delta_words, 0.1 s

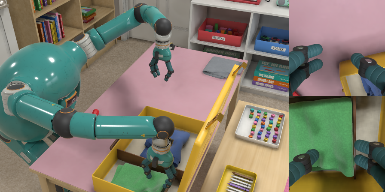R 34 903 785, -5 100 2, 89 5 -46, 48, tips 0 -33 146, 12 32 147, -12 32 147. L 66 799 1291, -1 100 0, 72 1 -70, 39, tips 0 28 146, 12 -28 147, -12 -27 146. Base. Camera 978, -1 58 82, 100 1 0

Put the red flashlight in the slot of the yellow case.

R left 1 up 18 near 1 tipnear 1 tipright 2t500500500i500500500m500499500 L right 0 close 1t500500500i500500500m500499500 B500500500
